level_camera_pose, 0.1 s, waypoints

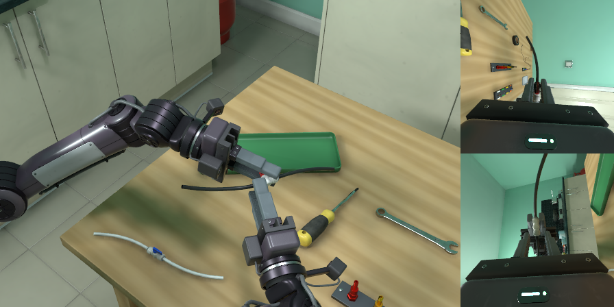R 34 650 565, -22 -24 95, -13 97 21, 30. L 56 646 599, 90 20 -39, 13 -97 -20, 13. Camera 885, -1 71 71, 100 2 0
R508663391478476595487597521030 L514661400590520461513403480013

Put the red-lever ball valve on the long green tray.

R511665376478476595487597521030 L514664403589521460514403479000
